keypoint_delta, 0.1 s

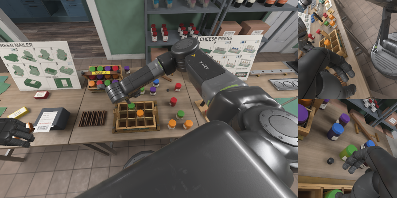R -100 551 377, 2 100 2, 36 -3 93, 46, tips 15 16 124, 24 78 126, 6 77 126, -10 40 65, -22 40 58. L -438 412 89, 1 100 0, -99 1 -13, 10, tips 15 -34 125, 24 -60 125, 6 -59 125, -10 -40 66, -21 -39 59. Base. Head -27 56. Camera 1459, 0 83 56, 100 0 0

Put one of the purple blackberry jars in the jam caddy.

R507498556499500504497500495t500500500i500500500m500500500r500500500l500500500 L500500501505500500496500498t500499500m500500500l500500500 B500500500
